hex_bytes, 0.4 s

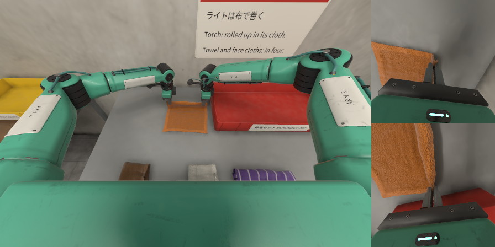R 111 560 543, 0 100 5, 5 -5 100, 4. L -99 558 552, 0 100 6, 4 -6 100, 4. Base. Head 0 55. Camera 626, 0 82 57, 100 0 0

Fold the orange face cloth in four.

80666D7016F07F37FFF5980667670E6F87EE7FFF65800800800800800
